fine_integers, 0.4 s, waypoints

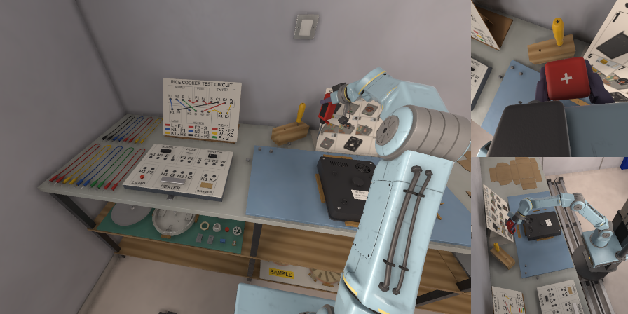R 781 -51 269, 66 44 -61, 56 -83 0, 41. Base. Camera 23 198 598, 74 12 -67, 16 -99 0
78089,-5142,26888,-24946,-7611,-12317,4148,0,0,0

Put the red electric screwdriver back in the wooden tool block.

86466,8870,26535,-24785,-7838,-12304,3184,3,-20,0
